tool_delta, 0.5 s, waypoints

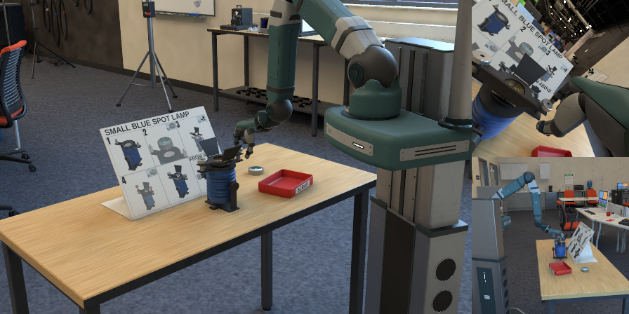R 10 572 1804, -17 96 23, -55 -29 78, 25, tips 15 20 124, 14 76 125, 7 43 74. Base. Camera 745, -1 31 95, 100 2 0

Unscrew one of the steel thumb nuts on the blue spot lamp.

R506506502500500498499t500500500i501498500m500500499 B500500500
